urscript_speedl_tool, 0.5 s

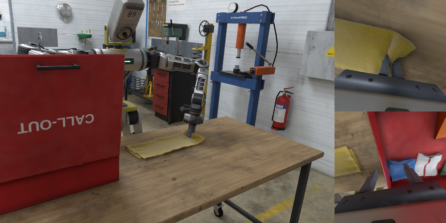R -294 390 1075, 1 100 0, -79 1 -62, 71. L 159 552 1418, -12 99 -9, 78 15 61, 8. Base. Camera 573, 1 28 96, 100 -5 0

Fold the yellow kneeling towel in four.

speedl(in_tool([0.000, 0.000, 0.000, 0.00, 0.00, 0.00]), a=5) # right
rq_move(90) # right
speedl(in_tool([-0.003, -0.051, -0.094, -0.28, -0.01, 0.00]), a=5) # left
rq_move(245) # left
set_base([0.000, 0.000, 0.000])
